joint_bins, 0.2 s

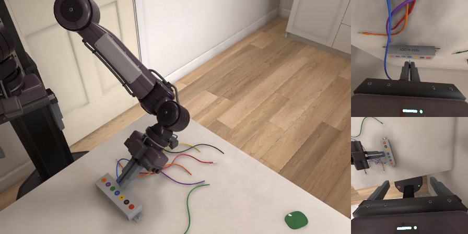R joints 7 -9 -19 105 -14 -115 33, 440 -56 260, 0 0 -100, 0 -100 0, 110. L joints 31 -13 58 39 -37 -83 86, 516 83 62, -1 -79 -62, 100 0 -1, 4. Torso joints 930. Camera 942 -73 697, -57 44 -69, 62 78 -1

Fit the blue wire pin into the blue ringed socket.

128 128 128 128 128 128 128 255 128 128 127 127 129 129 128 0 128
